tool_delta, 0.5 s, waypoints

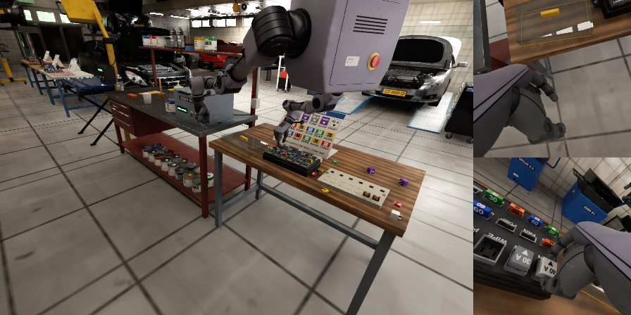R 304 559 1311, -3 100 -2, -81 -3 -58, 14, tips 14 26 124, 22 66 126, 5 45 62, -12 43 55, -28 40 51. L -177 414 1187, -11 82 -57, -36 -56 -74, 24, tips 15 -20 124, 23 -73 125, 5 -44 74, -11 -40 66, -27 -38 59. Base. Camera 631, 2 46 89, 100 -4 0

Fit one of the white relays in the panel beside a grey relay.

R512494469505500499505t501496500i500503500m500500501r500499501l500500501 L500500500500500500501t500500500i500500500m500500501r500500500l500500499 B500500500
